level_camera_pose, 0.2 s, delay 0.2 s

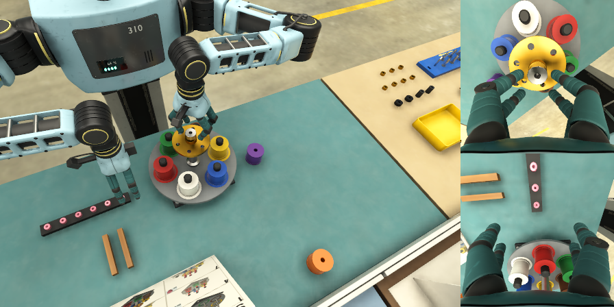R -233 652 330, 0 100 0, -38 0 92, 112, tips 19 -64 131, 19 64 131, -19 64 131, -19 -63 132. L -57 582 445, 0 100 1, -94 0 34, 40, tips 19 28 131, 19 -28 131, -19 -28 131, -19 28 131. Base. Camera 783, 6 84 53, 100 -7 0
R442663332500600500462500592112t500500500i500500500m500500500r500500500 L486646361500600501406500534040t500500500i500500500m500500500r500500500 B500500500

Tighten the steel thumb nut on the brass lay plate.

Rr500499500 L481645360500600500429500430040i500499500
